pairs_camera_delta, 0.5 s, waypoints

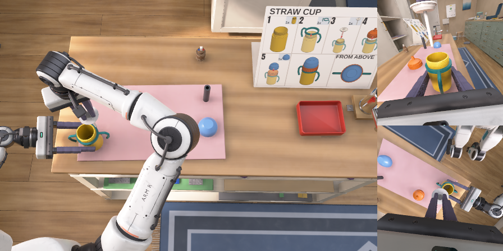R -287 -34 1011, 0 34 94, -93 34 -12, 15. L -320 40 1174, 94 2 34, 11 94 -34, 67. Camera 1177, 0 -34 -94

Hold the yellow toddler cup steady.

R: position x=-37 y=+36 z=+57 rotation rx=-0.4 ry=-8.0 rz=-20.2 grip=-3 | L: position x=+0 y=+0 z=+0 rotation rx=+0.0 ry=-0.6 rz=-0.3 grip=-9
